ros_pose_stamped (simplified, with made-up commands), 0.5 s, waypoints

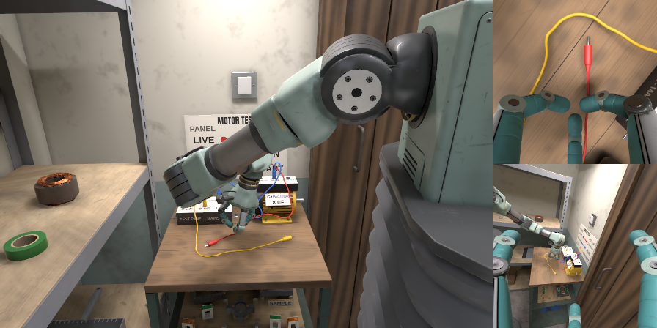R 449 -157 519, 3 100 -9, 95 -6 -29, 142, tips 0 -82 147, 71 41 147, -71 41 147. L 370 497 42, -8 26 -96, 11 96 26, 15, tips 0 15 132, 13 -8 132, -14 -8 132. Base. Camera -415 251 558, 91 24 -35, 25 -97 -2
right_pose: {position: {x: 0.4493, y: -0.1567, z: 0.5189}, orientation: {x: -0.601, y: -0.430, z: -0.409, w: 0.535}}
right_gripper: {position: 0.1421}
right_thumb: {thumb_x: 0.0000, thumb_y: -0.0818, thumb_z: 0.1467}
right_index: {index_x: 0.0707, index_y: 0.0408, index_z: 0.1467}
right_middle: {middle_x: -0.0707, middle_y: 0.0408, middle_z: 0.1467}
left_pose: {position: {x: 0.3701, y: 0.4972, z: 0.0423}, orientation: {x: -0.048, y: -0.989, z: -0.132, w: 0.044}}
left_gripper: {position: 0.0146}
left_thumb: {thumb_x: 0.0000, thumb_y: 0.0151, thumb_z: 0.1324}
left_index: {index_x: 0.0132, index_y: -0.0077, index_z: 0.1322}
left_middle: {middle_x: -0.0135, middle_y: -0.0075, middle_z: 0.1321}
base: {forward: 0.0000, left: 0.0000, turn_left: 0.000}

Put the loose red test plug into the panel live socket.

right_pose: {position: {x: 0.4491, y: -0.1566, z: 0.5190}, orientation: {x: -0.602, y: -0.430, z: -0.408, w: 0.535}}
left_pose: {position: {x: 0.3772, y: 0.5171, z: 0.0480}, orientation: {x: 0.142, y: -0.966, z: -0.212, w: 0.032}}
left_thumb: {thumb_x: 0.0000, thumb_y: 0.0150, thumb_z: 0.1323}
left_index: {index_x: 0.0133, index_y: -0.0078, index_z: 0.1321}
left_middle: {middle_x: -0.0137, middle_y: -0.0081, middle_z: 0.1319}
base: {forward: -0.0001, left: -0.0001, turn_left: 0.000}
